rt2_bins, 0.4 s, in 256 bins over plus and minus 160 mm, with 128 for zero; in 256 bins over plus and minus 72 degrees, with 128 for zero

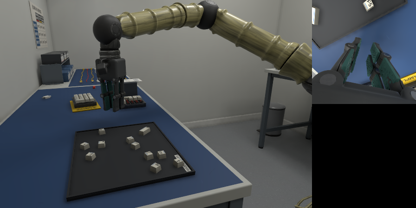R 811 -146 932, -1 -1 -100, 91 -41 0, 24. Camera 652 521 1129, 3 -96 -28, -100 -3 -1

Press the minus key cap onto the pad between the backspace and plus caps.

0 129 214 119 128 128 168 201
